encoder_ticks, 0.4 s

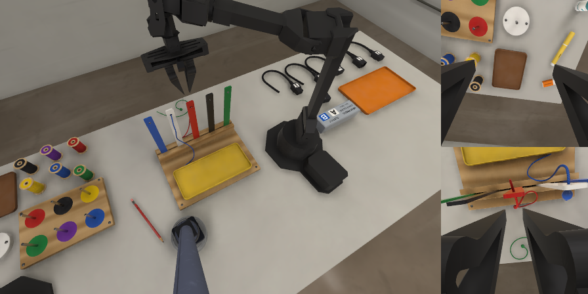R joints 48 7 75 9 106 60, 280 -178 264, -19 0 -98, 17 98 -3, 14. L joints 1 -19 90 -1 110 1, 301 470 321, -3 2 -100, -1 100 2, 66. Camera -105 -36 651, 41 -27 -87, -55 -84 0
2599,2123,2899,2146,3253,2734,14,2056,1837,3077,2036,3296,2057,66

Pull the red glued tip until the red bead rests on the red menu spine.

2719,2021,3029,2012,3131,2798,14,2056,1837,3077,2036,3296,2057,66
